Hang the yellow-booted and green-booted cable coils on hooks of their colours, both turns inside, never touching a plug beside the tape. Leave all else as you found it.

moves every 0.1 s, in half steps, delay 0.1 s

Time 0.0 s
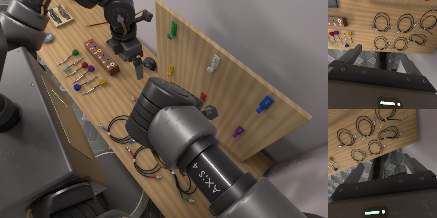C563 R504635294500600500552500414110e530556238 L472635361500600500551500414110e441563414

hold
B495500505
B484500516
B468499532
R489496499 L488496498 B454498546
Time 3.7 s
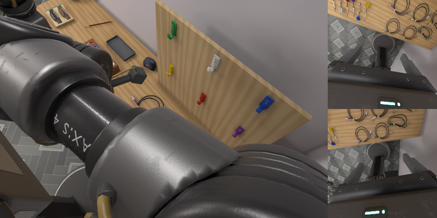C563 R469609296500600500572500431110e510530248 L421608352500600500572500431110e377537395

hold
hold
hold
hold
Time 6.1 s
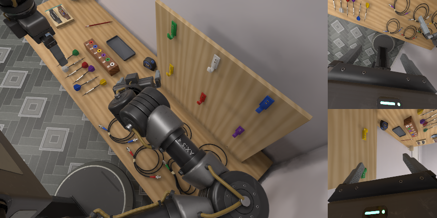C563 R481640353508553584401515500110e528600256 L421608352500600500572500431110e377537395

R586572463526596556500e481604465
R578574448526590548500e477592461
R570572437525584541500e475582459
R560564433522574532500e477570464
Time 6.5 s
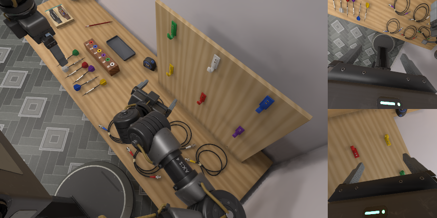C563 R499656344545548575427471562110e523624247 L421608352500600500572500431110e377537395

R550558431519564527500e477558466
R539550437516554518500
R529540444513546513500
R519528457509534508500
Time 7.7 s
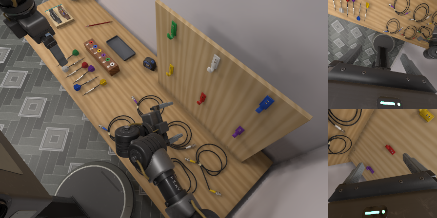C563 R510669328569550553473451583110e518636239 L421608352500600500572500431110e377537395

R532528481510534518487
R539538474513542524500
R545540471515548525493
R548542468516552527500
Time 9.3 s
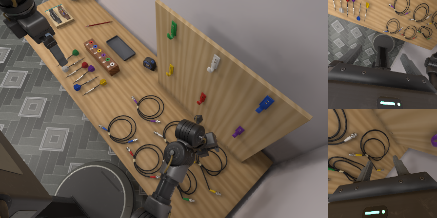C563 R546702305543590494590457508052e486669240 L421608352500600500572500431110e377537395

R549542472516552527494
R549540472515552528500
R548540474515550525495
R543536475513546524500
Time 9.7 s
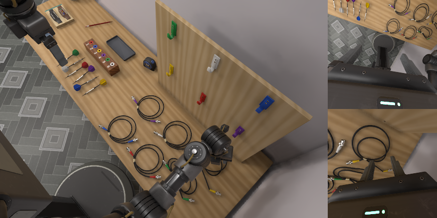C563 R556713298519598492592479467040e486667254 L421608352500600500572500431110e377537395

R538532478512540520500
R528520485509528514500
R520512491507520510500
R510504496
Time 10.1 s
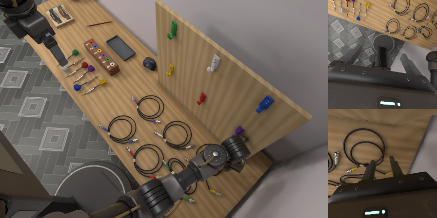C563 R562718295507600495585492448040e490662259 L421608352500600500572500431110e377537395

R503500500501504501497
hold
hold
hold
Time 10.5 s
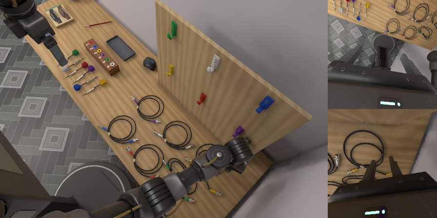C563 R563718295506600497583493445037e491661260 L421608352500600500572500431110e377537395

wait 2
R501508501
R503518503501500501500
R504534504501500504500
R507546504503500506500
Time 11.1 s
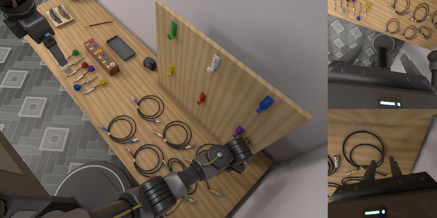C563 R563720295505600497583494445037e491661261 L421608352500600500572500431110e377537395

R507554504
R506550506503500503500
R503540503
R501528501501500501500
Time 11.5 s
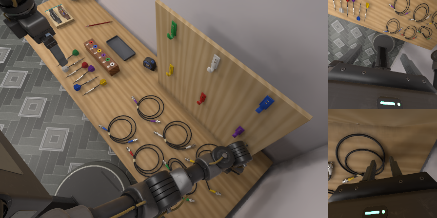C563 R564731296502600498584498445037e495656264 L421608352500600500572500431110e377537395

R501518501
R500510500
hold
hold
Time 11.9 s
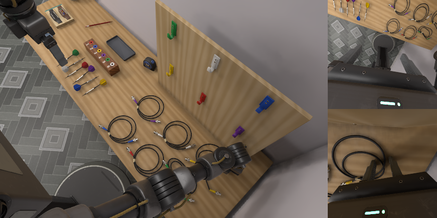C563 R565734296501600499584498445037e497653266 L421608352500600500572500431110e377537395

R500504500500500500495
hold
hold
R501504499500500500495
hold
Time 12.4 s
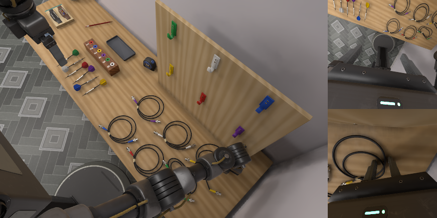C563 R564734296501600499584499445032e498653266 L421608352500600500572500431110e377537395

R501502499499500499495
hold
R501504499499500499495
hold
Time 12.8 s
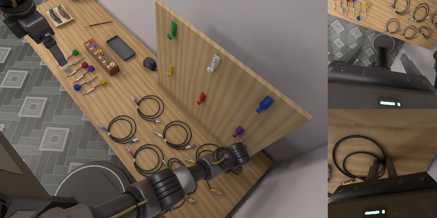C563 R564734297501600499584499445023e497653266 L421608352500600500572500431110e377537395

R500504497500500500495
hold
R500502497500500500496
hold
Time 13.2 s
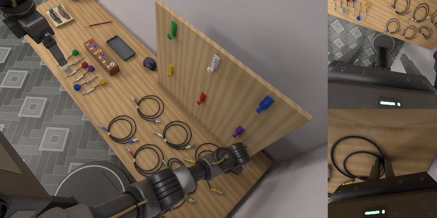C563 R564734297501600500584499445010e497654266 L421608352500600500572500431110e377537395

R501502499499500499497
hold
R499502499499500499497
hold
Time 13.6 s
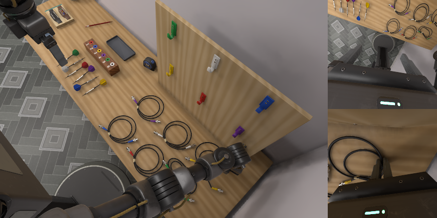C563 R564734296502600499584498445007e497654265 L421608352500600500572500431110e377537395

hold
hold
hold
R500502500499500501505
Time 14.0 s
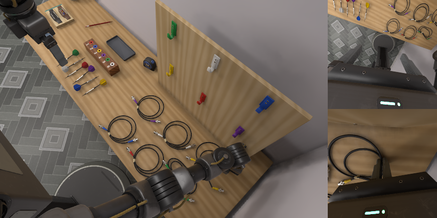C563 R564734296502600499584498445005e497654265 L421608352500600500572500431110e377537395

hold
hold
hold
hold
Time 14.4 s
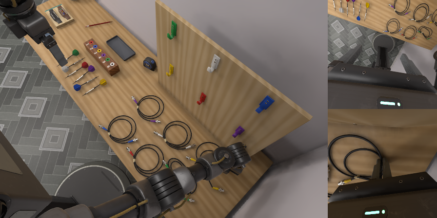C563 R564734296501600499584498445005e497653266 L421608352500600500572500431110e377537395

hold
hold
hold
hold
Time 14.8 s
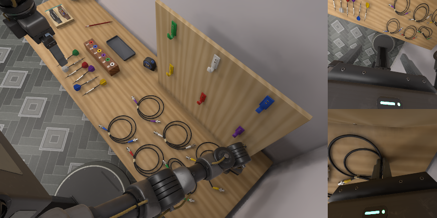C563 R564734296501600499584498445005e497653266 L421608352500600500572500431110e377537395

hold
hold
hold
hold
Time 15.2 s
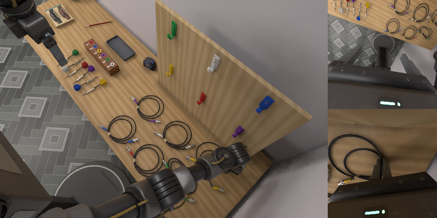C563 R564734296501600499584498445005e497653266 L421608352500600500572500431110e377537395

hold
hold
hold
hold
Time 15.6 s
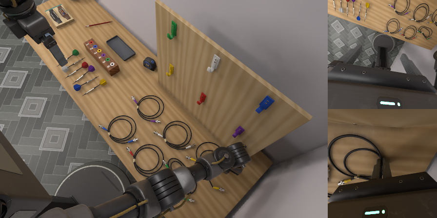C563 R564734296501600499584498445005e497653266 L421608352500600500572500431110e377537395

hold
hold
hold
R500494500499498499500
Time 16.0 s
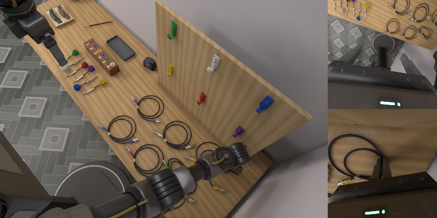C563 R564734296501600499584498445005e497653266 L421608352500600500572500431110e377537395

R499480499499498496500
R499456499496494490500
R497436497493492487500
R494420497491488483500
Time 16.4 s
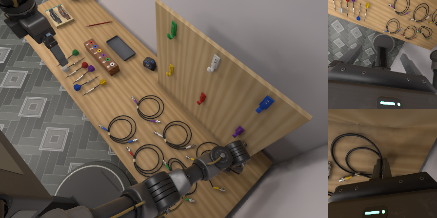C563 R564726296507600496585492448005e492659262 L421608352500600500572500431110e377537395

R493412496490484479500
R490410496490478476500
R489412497491474478500
R489416497493472476500
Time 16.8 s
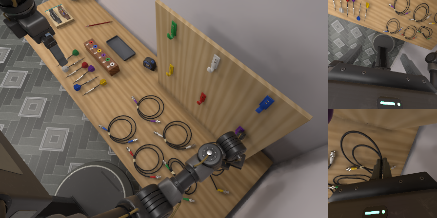C563 R563709295523597492589475461005e489665253 L421608352500600500572500431110e377537395

R489418497491470475500
R487418496491470475500
R486418497491470475500
R483418500494468475500
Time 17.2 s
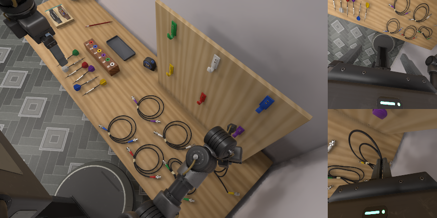C563 R560693295541591494589458481005e489667241 L421608352500600500572500431110e377537395

R479422507494468475500
R472428517498468476500
R464436529500468477500e509494467
R455440540501466479500
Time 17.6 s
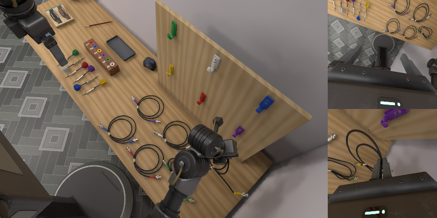C563 R555680297555583501583445499005e490666235 L421608352500600500572500431110e377537395

R451442548502466480500
R449444550505466480500
R449446550505466480500
R449448550505466480500
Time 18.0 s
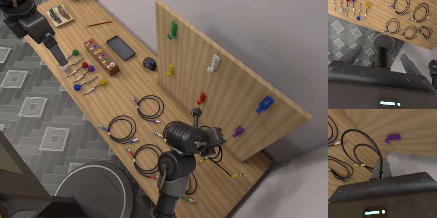C563 R545668306565574517573433516005e492665231 L421608352500600500572500431110e377537395

R446452553505466480500
R442462560505470483500
R438474570504474484500
R436490580504480487500
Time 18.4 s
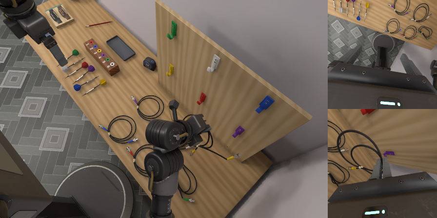C563 R534659317568565534559424528005e494664231 L421608352500600500572500431110e377537395

R432502587507484490500
R429512590507486493500
R428514592507486493500
R427514593506486491500
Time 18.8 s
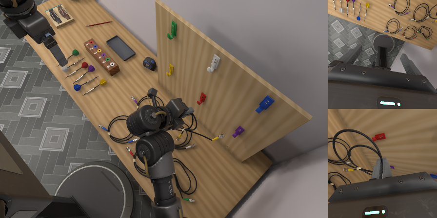C563 R521660334569558543549419531005e503655238 L421608352500600500572500431110e377537395

R427512593506488491500
R427512593506488494500
R429514593506488494500
R438518590506488494500
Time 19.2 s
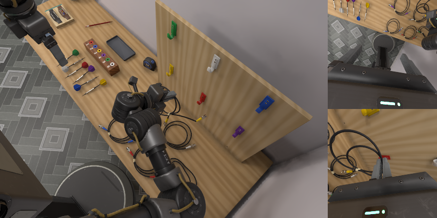C563 R506662352568552551542415531005e509645256 L421608352500600500572500431110e377537395

R451522589504490493500
R463530587
R473536585501496499500
R480536578501496499500
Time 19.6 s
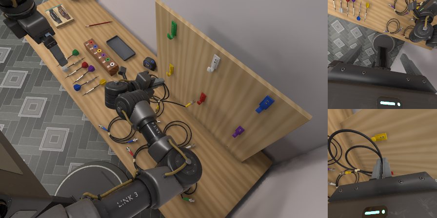C563 R496669372567548556537412531005e505634280 L421608352500600500572500431110e377537395

R487530568
R490522548
R493514530
R497506514
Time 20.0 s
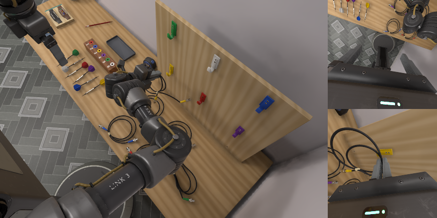C563 R494674383567547557536412531005e500631289 L421608352500600500572500431110e377537395

hold
hold
hold
R499500499
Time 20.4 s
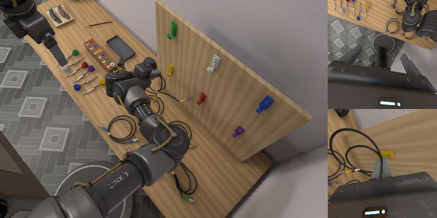C563 R494674383567547558536412531005e500630290 L421608352500600500572500431110e377537395

hold
hold
R499500499
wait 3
R504500504501498499500
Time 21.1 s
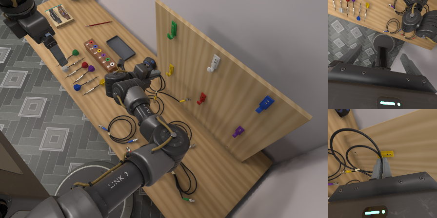C563 R494674383567547558536412531005e500631290 L421608352500600500572500431110e377537395

R509500508504494496500
R520500517506492494500
R526502525507488493500
R532502531508486491500
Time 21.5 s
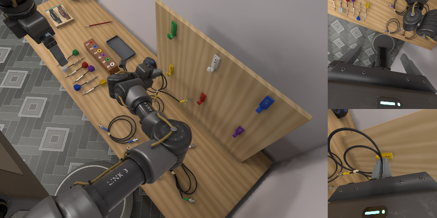C563 R496674385566544561532410530005e502626291 L421608352500600500572500431110e377537395

R533500532510486490500
R527502529508488491500
R519504527506490494500
R507508521504494496500
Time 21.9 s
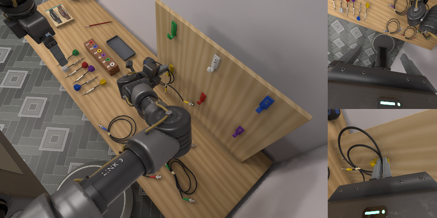C563 R502675392562535570523406527005e502615297 L421608352500600500572500431110e377537395

R502512516
R497520509
R496524504
R497528500
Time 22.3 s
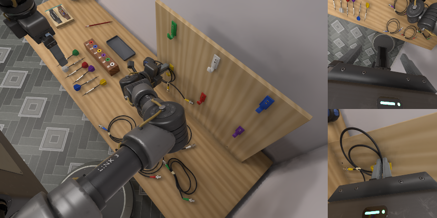C563 R502679395562534571522406526005e499616299 L421608352500600500572500431110e377537395

R500526500
R500520500
R500512500
R499506499
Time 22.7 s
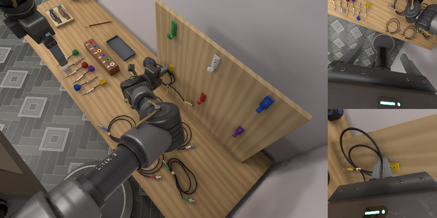C563 R502682395562534571522406526005e497618300 L421608352500600500572500431110e377537395

hold
hold
R500500500
hold
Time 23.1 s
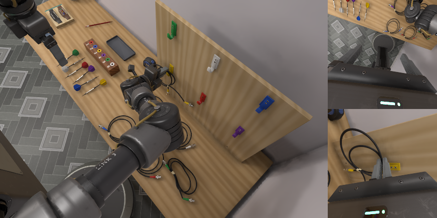C563 R502683395562534571522406526005e497618300 L421608352500600500572500431110e377537395

hold
R500500500
R501500501
hold
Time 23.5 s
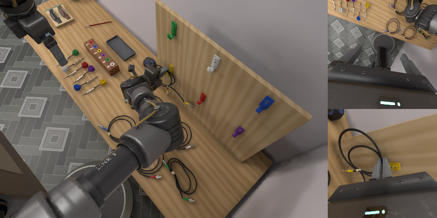C563 R502683395562534571522406526005e497618300 L421608352500600500572500431110e377537395

hold
hold
hold
hold
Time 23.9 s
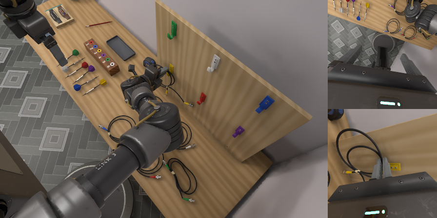C563 R502683395562534571522406526005e497618300 L421608352500600500572500431110e377537395

hold
hold
hold
hold
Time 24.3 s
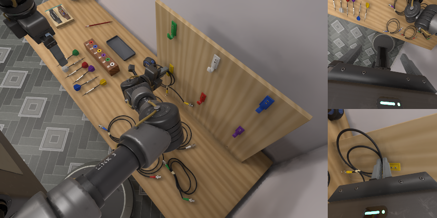C563 R502683395562534571522406526005e497618300 L421608352500600500572500431110e377537395

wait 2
R500500500500500500512
R500502500500500500517
hold
R500504500
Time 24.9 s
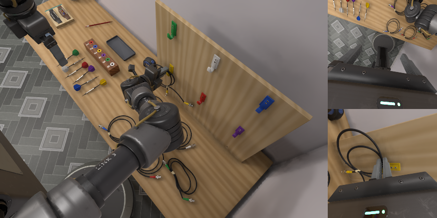C563 R502684395562534571522406526018e497619300 L421608352500600500572500431110e377537395

hold
R499500499
R489498492
R478494482499500501505
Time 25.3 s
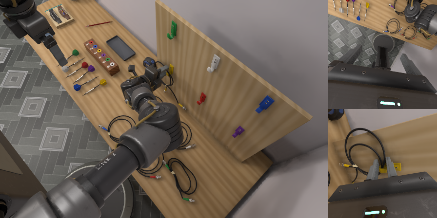C563 R502684394562534571522406526022e497618300 L421608352500600500572500431110e377537395

R463490467497500503500
R451486458494500506506
R453488460493500507500
R466492469494500506500
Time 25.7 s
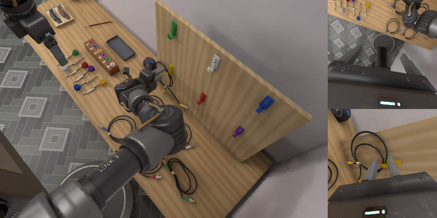C563 R495682388561538570525407528030e501619296 L421608352500600500572500431110e377537395

R481496485496500504500
hold
R500500500
hold
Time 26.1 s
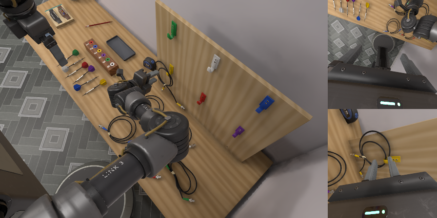C563 R491681385560541569527409531030e501621294 L421608352500600500572500431110e377537395

hold
hold
hold
hold
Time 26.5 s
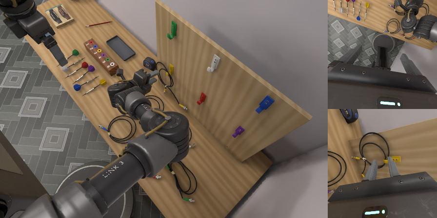C563 R491681385560541569527409531030e502621294 L421608352500600500572500431110e377537395

hold
hold
hold
hold
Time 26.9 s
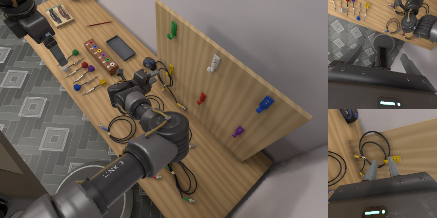C563 R491681385560541569527409531030e502621294 L421608352500600500572500431110e377537395

hold
hold
hold
hold
